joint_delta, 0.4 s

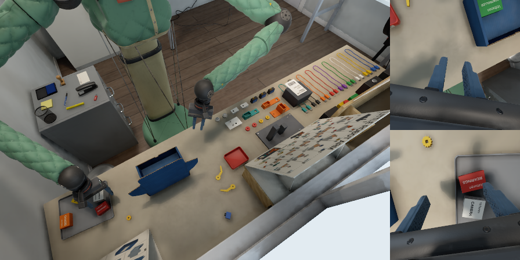R joints 41 72 -73 102 60 -51 32, 662 -541 109, 25 3 -97, 9 -100 0, 90. L joints 58 40 -89 119 50 -65 47, 611 11 196, 20 -31 -93, -59 -80 14, 26. Torso joints 940. Base. Camera 1050 -218 1033, -45 22 -87, 50 86 -4

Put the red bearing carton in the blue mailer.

R491500499449541536415500 L500501500501500500500500 B500500500
